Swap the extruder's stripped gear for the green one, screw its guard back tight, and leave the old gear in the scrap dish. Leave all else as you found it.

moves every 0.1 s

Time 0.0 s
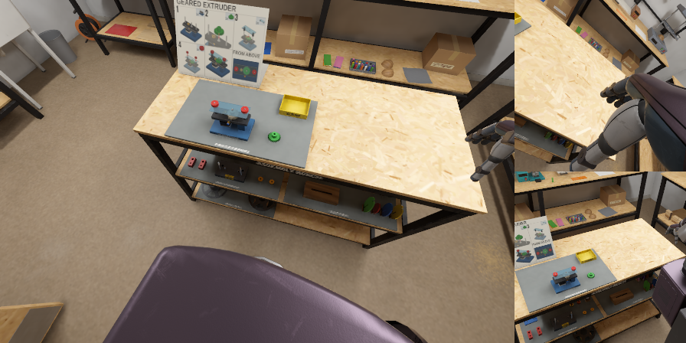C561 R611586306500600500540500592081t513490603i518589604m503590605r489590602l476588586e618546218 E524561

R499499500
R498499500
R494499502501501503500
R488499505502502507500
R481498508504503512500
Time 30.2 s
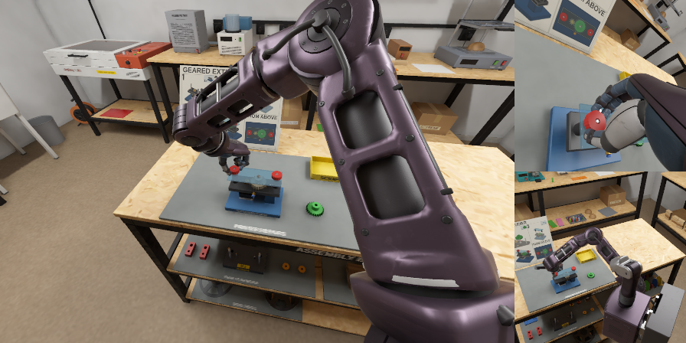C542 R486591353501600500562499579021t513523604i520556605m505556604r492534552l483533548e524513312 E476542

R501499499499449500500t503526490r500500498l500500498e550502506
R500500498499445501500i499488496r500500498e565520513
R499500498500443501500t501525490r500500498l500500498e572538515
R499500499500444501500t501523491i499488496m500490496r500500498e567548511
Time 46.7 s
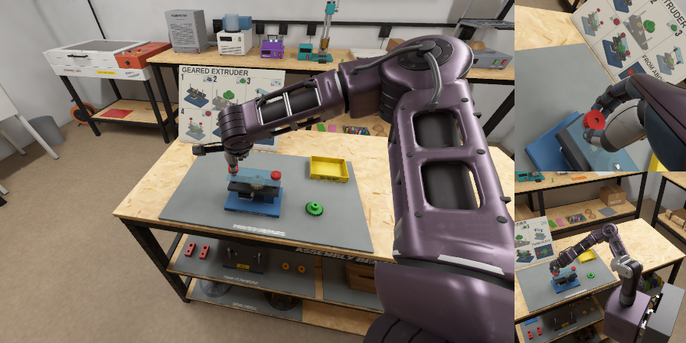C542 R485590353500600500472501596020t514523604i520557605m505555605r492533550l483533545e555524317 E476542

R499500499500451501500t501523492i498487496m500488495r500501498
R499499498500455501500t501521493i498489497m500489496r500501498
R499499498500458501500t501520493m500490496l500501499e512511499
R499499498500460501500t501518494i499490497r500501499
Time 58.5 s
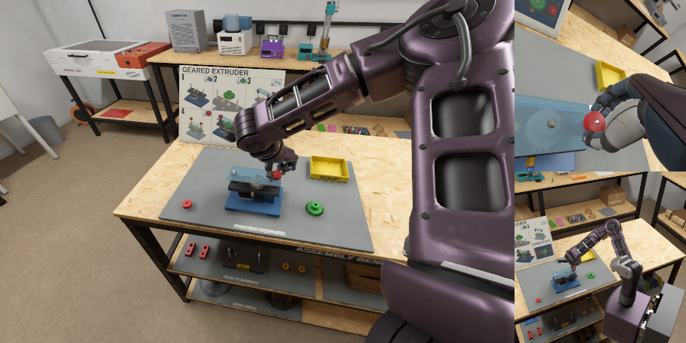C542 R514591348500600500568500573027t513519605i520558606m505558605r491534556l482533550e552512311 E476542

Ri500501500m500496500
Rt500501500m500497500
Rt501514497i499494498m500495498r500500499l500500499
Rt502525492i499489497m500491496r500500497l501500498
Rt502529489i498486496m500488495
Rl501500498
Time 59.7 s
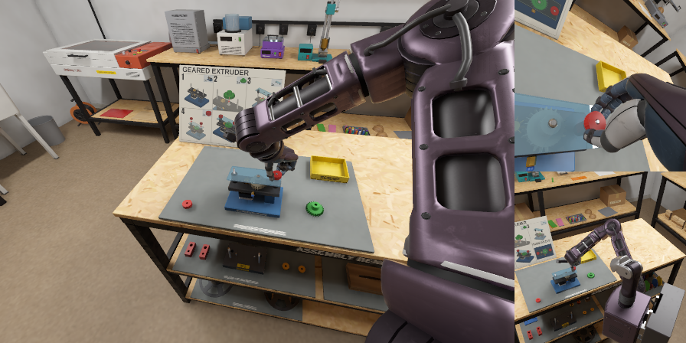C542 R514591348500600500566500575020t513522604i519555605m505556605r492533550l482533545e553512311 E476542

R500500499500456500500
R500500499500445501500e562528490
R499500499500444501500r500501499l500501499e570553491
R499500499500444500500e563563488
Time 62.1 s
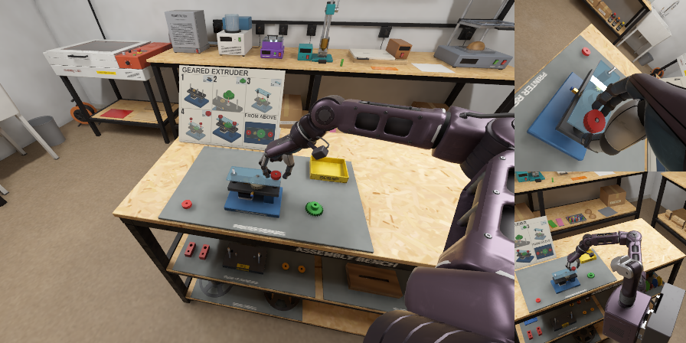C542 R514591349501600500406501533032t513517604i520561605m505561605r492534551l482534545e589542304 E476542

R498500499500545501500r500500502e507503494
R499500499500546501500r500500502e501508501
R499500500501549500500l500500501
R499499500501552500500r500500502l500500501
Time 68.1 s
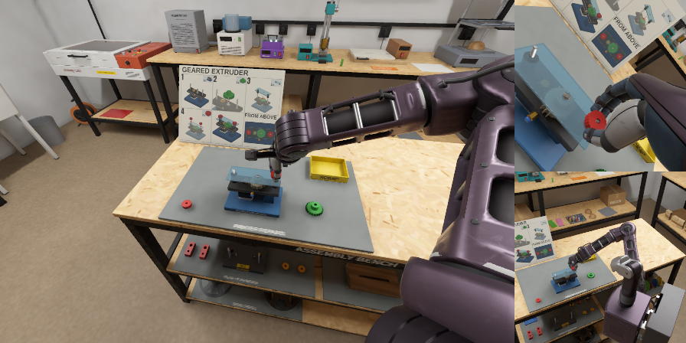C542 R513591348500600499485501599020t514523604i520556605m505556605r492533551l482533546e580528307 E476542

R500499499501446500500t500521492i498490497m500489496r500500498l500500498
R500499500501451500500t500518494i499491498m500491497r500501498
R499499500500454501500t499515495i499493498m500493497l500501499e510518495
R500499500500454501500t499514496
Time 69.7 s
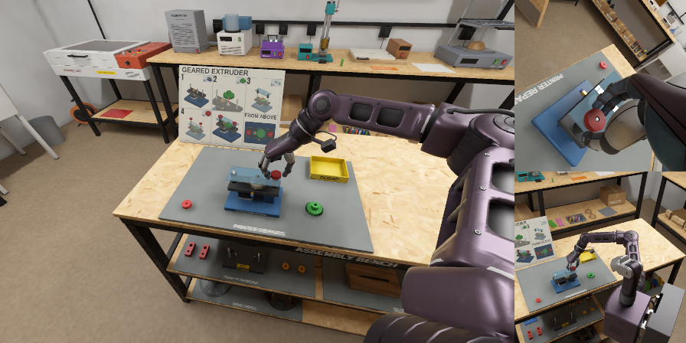C542 R514591349501600500400501507031t514519604i520562605m505562605r492535547l482535543e586542306 E476542

R497499498500548501500r499500504l500499502
R498499498500545500500r499499504l500498505
R499499499500545500500l500499503e502505499
R499499500500547500500r500500505e496507506
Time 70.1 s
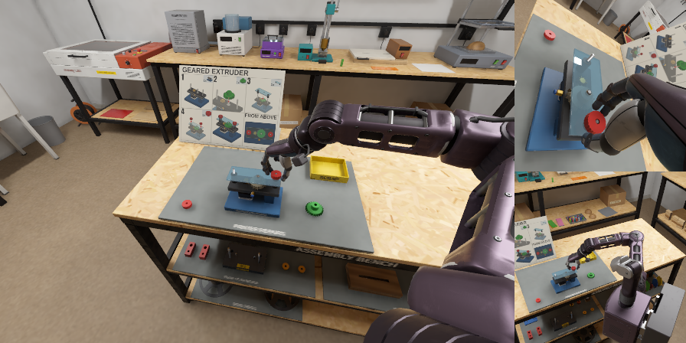C542 R514590348501600500429501570032t513518604i520562605m505562605r492534552l482533547e590542303 E476542

R499500500500551500500l501500501
R498500500501554500500l501500501e474484519
R498500500501555500500r500500501l500500501e461467521
R498500499500556499500l500500501e446446518
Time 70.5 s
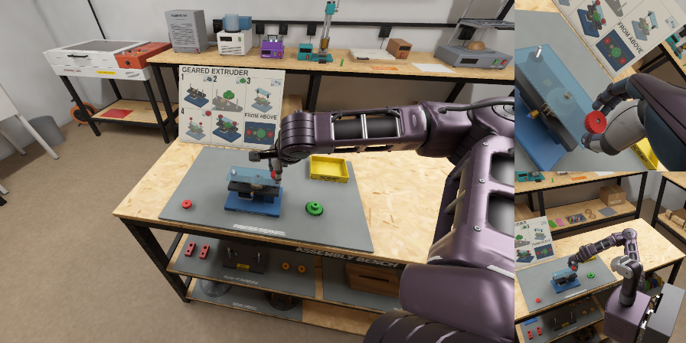C542 R513591348499600500500500600032t513517604i520562605m505562605r492534555l482533548e579535310 E476542

R499499500500556499500l500500502e433436510
R501497501500555498500t499504500i500495500m500495500e431443502
R502497500500536498500e453466498
R501498499500515499500i500495500m500495500
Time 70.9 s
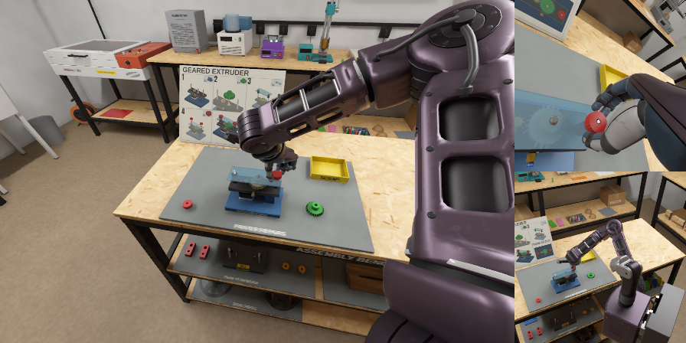C542 R514591348500600500565500576026t512520604i520559605m505559606r492534555l482533550e555514312 E476542

Rt500503500i500497500m500500499e493494498
Rt501507498i499496499m500496498l500500499
R499499499t502519495i498492498m500491497r500500498l500500498
Rt503527490i498488496m499487495l501500498
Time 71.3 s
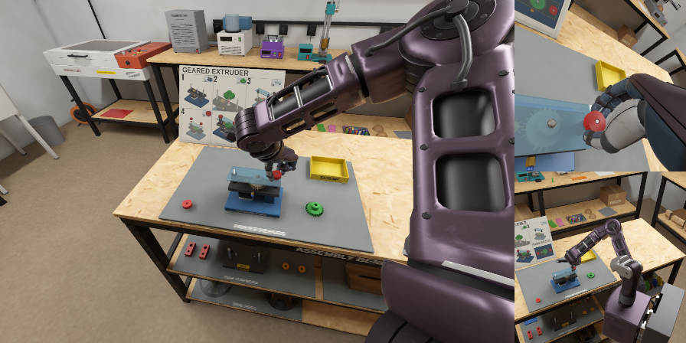C542 R514591348500600500568500573022t513522604i520556605m505557605r492534555l482533549e553512311 E476542

R500499499501497500500i498488496r500500497l501500498
R500499500501479500500t502527490i498487496m500487495l501501498
R500499500500457500500r500500498
R500499499499446500500r500500498l500500498e559525489
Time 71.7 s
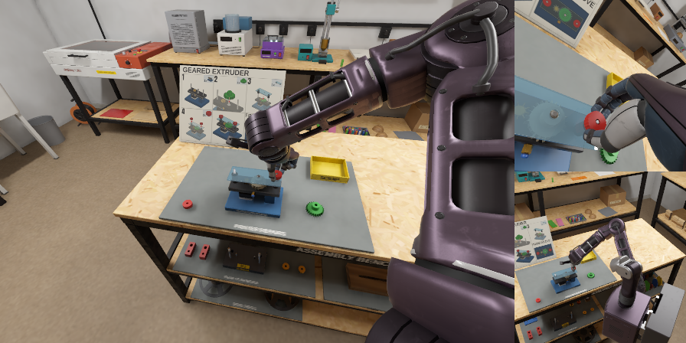C542 R514591349500600500541500591021t513522604i519555605m505555604r492534552l483534547e562514310 E476542

R499500498500444500500t501525491i499489497m499489496r500500498l500500498e567548490
R498500499500444501500t500522492i499490497m499490496r500500498e563561488
R500499499500443501500t500519494i499491498m500491497r500500498l500500498e550557484
R500499499501447500500t501517495i499492498r500500498
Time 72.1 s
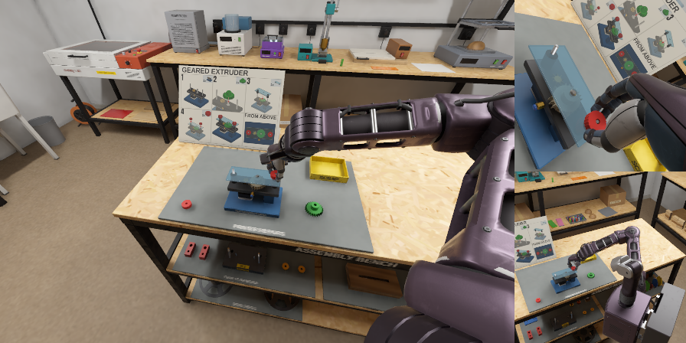C542 R513591348500600499459501591021t513523604i520556605m505556605r492534550l482534545e586535305 E476542

R500499500501451500500t500515496i499492498m500492498r500501498l500501498
R500499500500453501500t500514496i499493498m500493497e508519497
R500500500500452501500t499512496i499494498
R500500500500453501500t499512497m500494498r499501499
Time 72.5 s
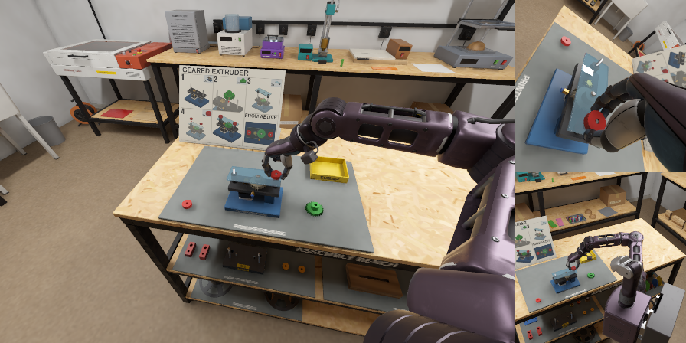C542 R514591348501600500409501541021t513522604i520556605m505556605r492535548l482535543e590543303 E476542

R499499500500449501500t499513497i499493498m500493498
R499499500500445501500t500520493i499489497m499489496
R499500500500444501500t501525491i498486496m499486495r500501500e467500525
R499499499500449500500t500518494i499490497m500490496e464495524
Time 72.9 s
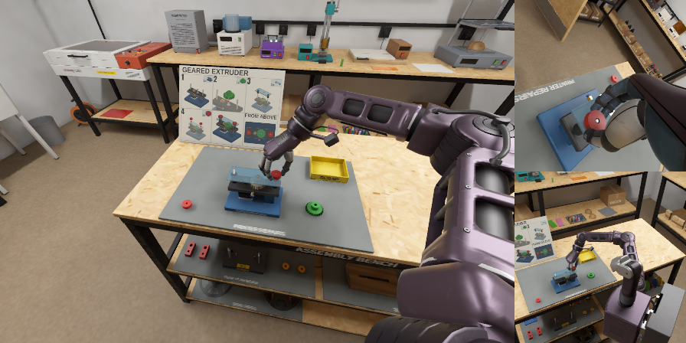C542 R514590348500600500407500464020t513523604i520556605m505556605r491535547l482535543e580544312 E476542

R498499499499469500500t500505499i499497499m501497499
R499499499499494500500t500498500i500502500m501502500r500499500
R500499499500523499500t500496500i499504500m500504500e516496489
R500500499500546499500t499496500i500505500m500505500
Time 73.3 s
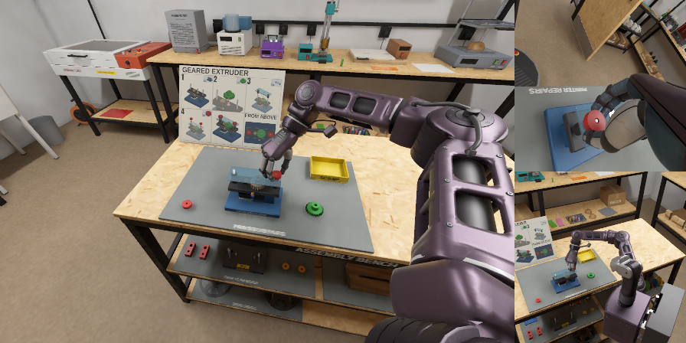C542 R514590348500600500412500453025t513521604i520559605m506558605r492535547l482535543e577542313 E476542

R500499498500555500500t500497500
R499499498500555501500t500498500i500501500m500502500r500500501l500500501
R498499498501551501500l501498502e521495480
R498499498501548500500r500499505l500498504
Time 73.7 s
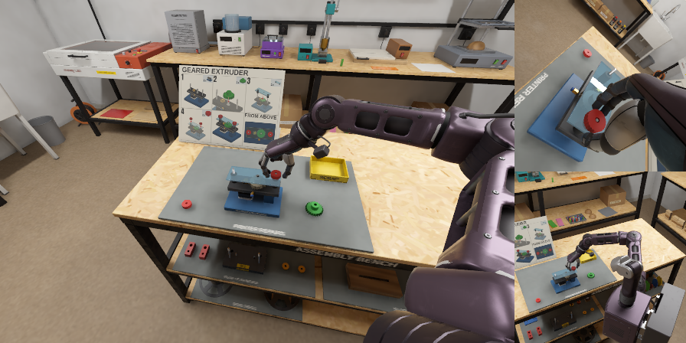C542 R514591349500600500405500531031t513518604i520561605m505562605r492535548l482534544e589541304 E476542

R498499498500545500500r500499504l500499503e507502494
R499499499500546501500l500500502e501510501
R500500500500549500500r500500502l500500501
R499499500500552500500l500500501
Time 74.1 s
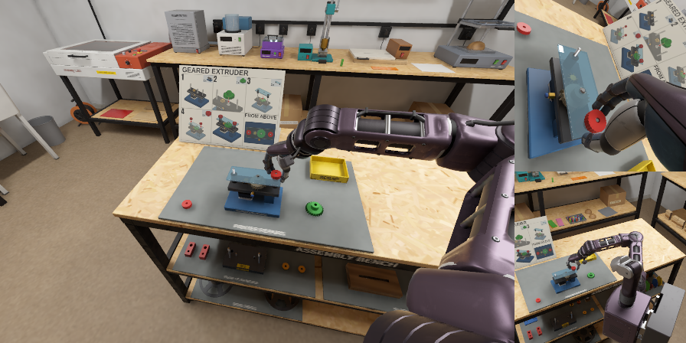C542 R514590348500600499447501585031t513518604i520561605m505562605r492534552l482533547e589542304 E476542

R498499500500555500500r500500502l500500501e469480521
R497500500500555500500r500500502l501500501e457462521
R498500500500556499500l501500501e443441515
R500499500500557498500r500500502l500500501e431436507
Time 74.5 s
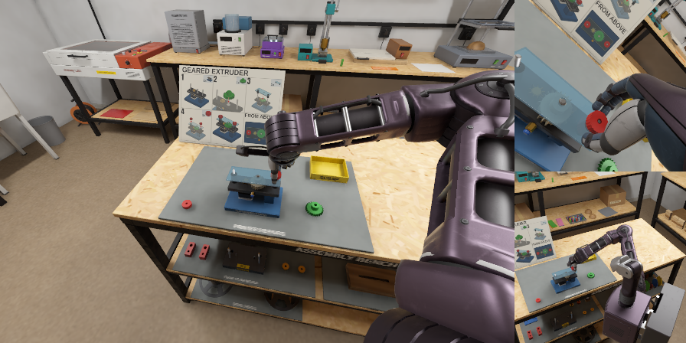C542 R513591348498600499526501597031t513518604i520561605m505562605r492534554l482533548e571527312 E476542

R501497500501551498500t500504500i500495500m500495500r500500501l500500502e435449501
R501497500501529498500e461473498
R501498500500510499500t500504500i500495500m500495500
Rt499500500i500499500m500499500e495496498
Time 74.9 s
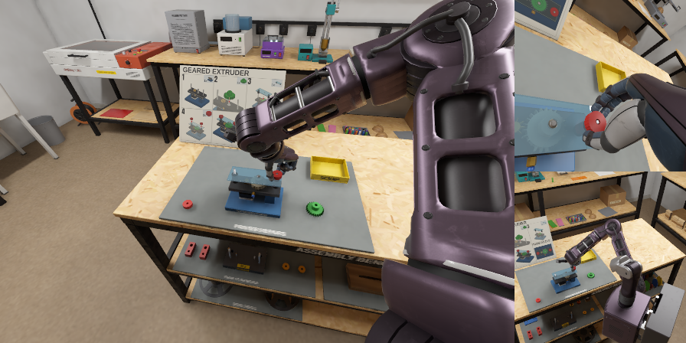C542 R514591349500600500568500574025t513520604i520557605m505558605r492534555l482533550e554513312 E476542

Rt500509498i499496499m500496498r500500499l500500499
Rt501520494i499492498m499492497r500500497l500500498
Rt502528490i498488496m499488495l501500498
R500500499500493500500t503526490i498488496l501501498
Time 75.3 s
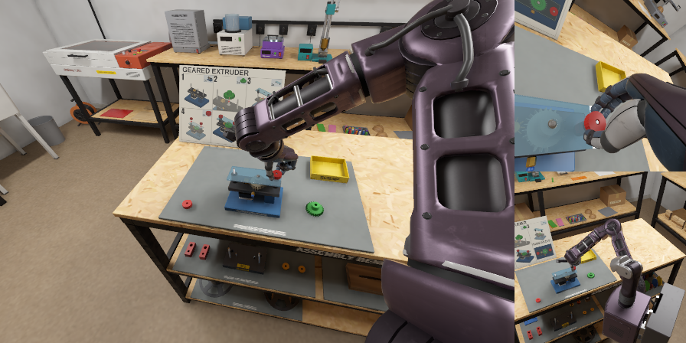C542 R514590348500600500568500574021t513522604i520555605m505556605r492534553l482533548e553512311 E476542

R501499499500472500500t503527490i498486496m500487495r500500498l501501498
R501499499500453500500r500500498
R500500499500446500500t501526491i499487496r500500498l500500498e562531490
R499500498500444500500t500524491i498489496m500490496r500500498l500500498e567554490
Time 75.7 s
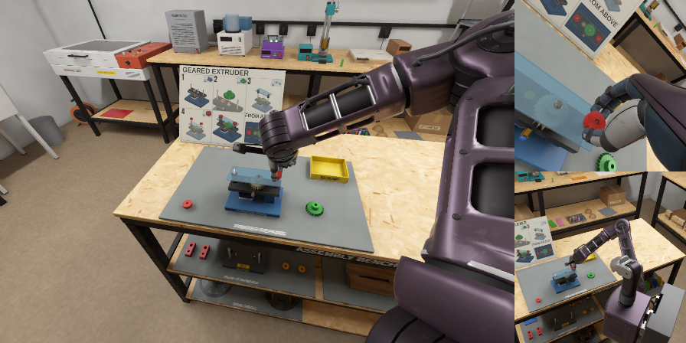C542 R514590349500600499515501599020t515523604i520555605m505555605r492534551l482534546e570519309 E476542

R499500499500443501500t499519494i498491497m500492497r500500498e560563487
R500500499500445501500t499514496i499493498m500494498r500500498l500500498e544551484
R500500499501448501500t498512496r500501498
R500500500501451501500m500494498l500501499
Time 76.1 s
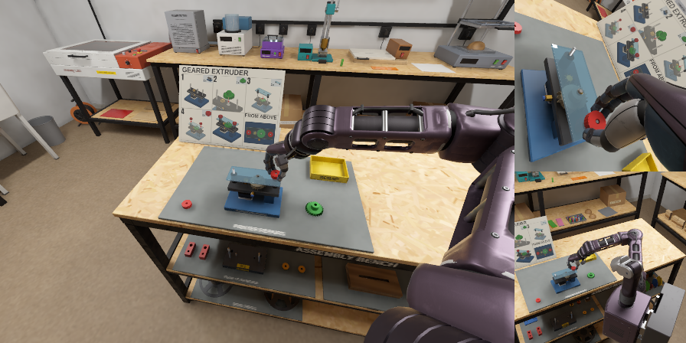C542 R514590348500600499438501579021t514523604i520556605m505556605r492534549l482534544e589539303 E476542

R500499500501453501500t498513496m500493498l500501499e506515498
R500500500500453500500t499517495i498491497m500491497r500501499
R500500500500451500500t501524491i498487496m500488495
R500500500500447501500t501525491m500487495
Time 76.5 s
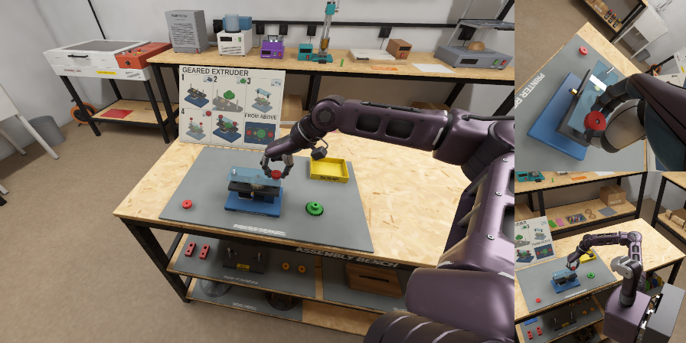C542 R514590348501600500402501519021t513523604i520556605m505557605r492535547l482535543e588543305 E476542

R499500500499445501500i498486496r499501499
R499499500499444500500m499487495
R499499500500453500500t500514496i499492498m499492498e466496522
R498499500500475501500t500501500i500499500m500499500r501499500
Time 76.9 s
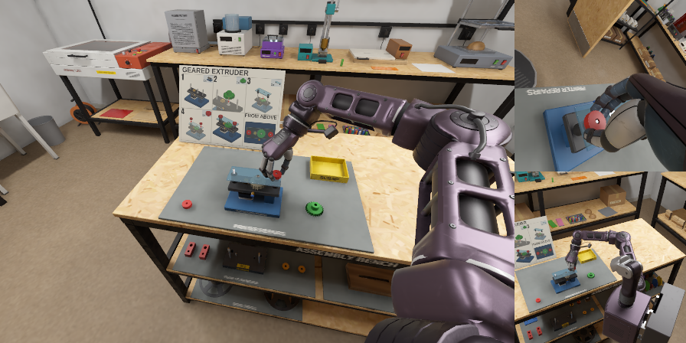C542 R514590348500600500417500445021t514523604i520556605m505556605r491536547l482535543e575543314 E476542

R499499499500503500500t500498500i500502500m501502500
R499500499500532499500t499496500i500504500m501504500e523498485
R500500499500550499500m500504499
R500499498500556500500m500503500e534497473
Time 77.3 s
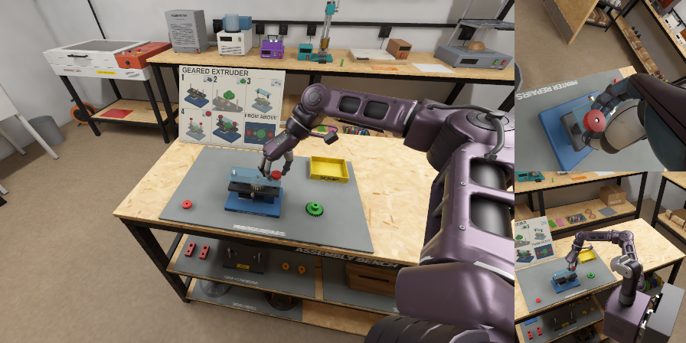C542 R514591348501600500403501478028t513519604i521559606m506560605r492535547l482535543e582543310 E476542

R499499498501554501500i500502500r500500501
R498499499501549501500t500499500l500500501
R498499499500546501500i499501500r499499504l501498502
R498499499500545501500t499499500l500498504e505504496
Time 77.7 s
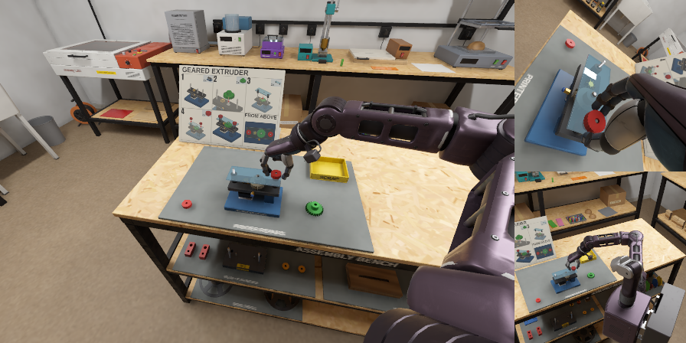C542 R514590348500600500414500551031t513518604i521561606m506562605r492535548l482534544e590541302 E476542

R499499499500546500500l500499503e499507503
R500499500500550500500r500501504l500500502
R499499500500553500500l500500501
R498500500500556500500l500500501e466473521
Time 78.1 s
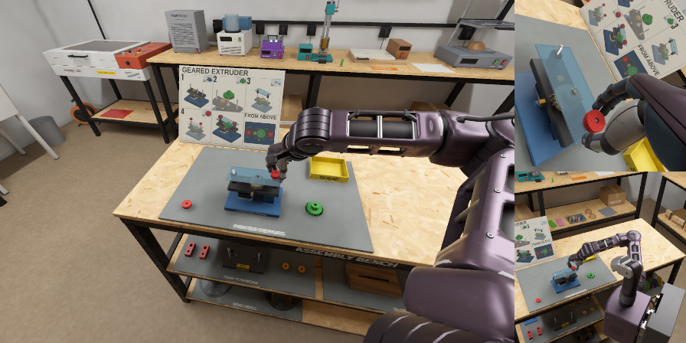C542 R514590348500600499471501596031t513518604i520561606m506562605r492534553l482533547e586541306 E476542

R497501500500556499500r500500502l500500501e451453520
R498500500500557498500l500500501e436438514
R500498500500556498500l500500501e430440505
R502497500501545498500t500505500i500494500m499495500r500499501l501500502e443457499
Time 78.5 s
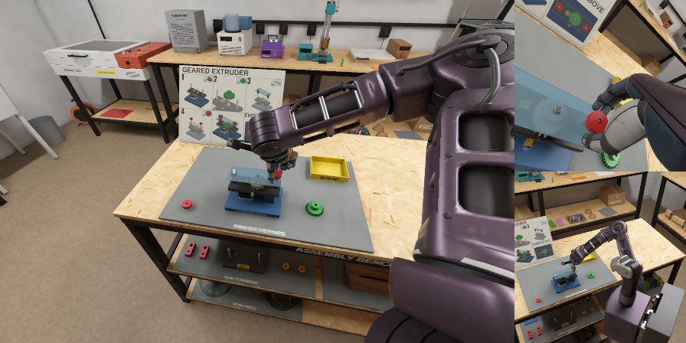C542 R513591348499600499552501586031t513518604i520561606m506562605r492534555l482533548e561518312 E476542

R501497500501523499500e469479497
Rm500495500
R501499499i500498499m500499499
Rt501513497i499494498m500495498r500500498l500500499
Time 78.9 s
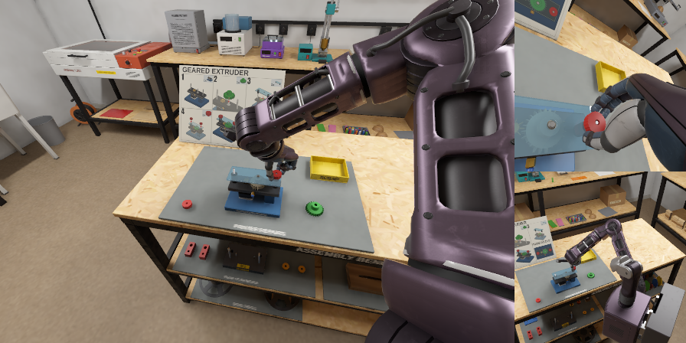C542 R514590349500600500568500574024t513520605i520556606m505557605r492534556l482533550e553513311 E476542

Rt502523492i499490497m499491496l500500498
Rt502524491i499489497m500490496r500500497
R500499499500488500500t501518494i499492497m500493497l500500498
R500499500500465500500t501520493i498490497m500491497r500500498l501500498e529502491
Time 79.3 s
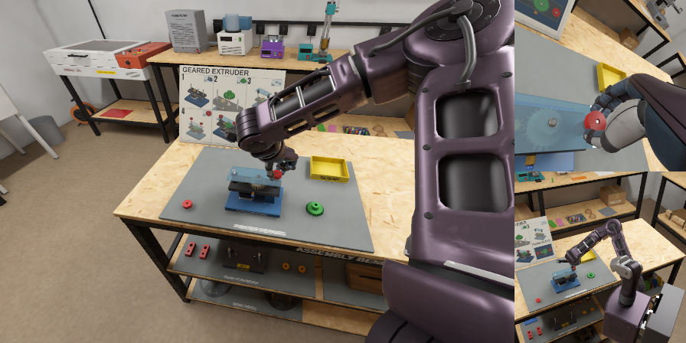C542 R514590348500600500562500578021t513523604i520555605m505556605r492534553l482533548e556513311 E476542

R500499499500449500500t502521493r500500498e550514489
R499499498500445500500t502524491i498490497m500491496r500500498l500500498e565540491
R499499499500444500500t502525490i498488496m500489495r500500498l500500498e566559490
R500499499500444501500t501523491r500500498e556561485
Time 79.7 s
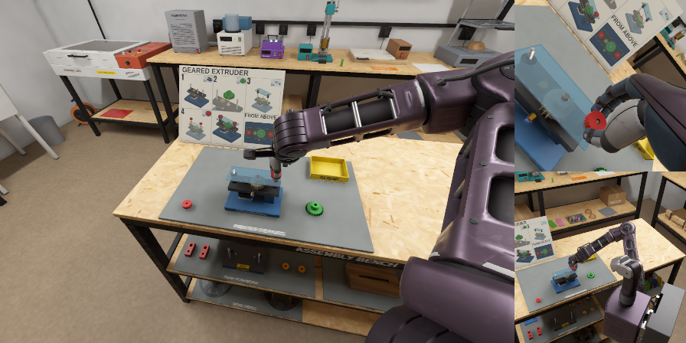C542 R513590348500600499488501599021t514523604i520556605m505556604r492533551l482533545e579527307 E476542

R500499499501446501500t501522492m500490497r500500498l500501498
R500499500501450501500t500522492i499489496r500501498
R499499500500452501500e512519494
R499499500500453501500t500521493i499489497m499491496l500501499
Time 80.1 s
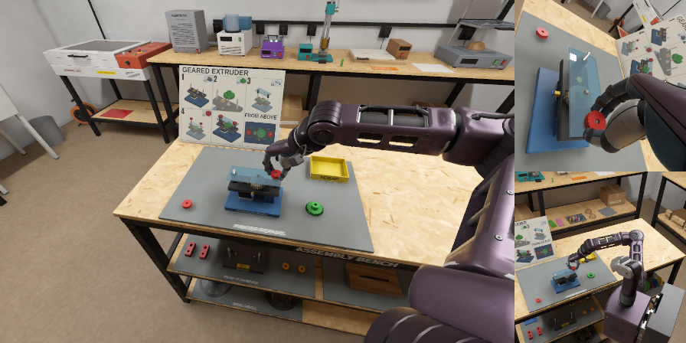C542 R514590348501600500422501562021t514523604i520556605m505556605r492534549l482534543e590541302 E476542

R500499500500453501500t500520493i498490497r499501499
R499499500500451500500
R499499500500447500500i498489497
R499499500499444500500t499521492i499487496m500490496r500501499
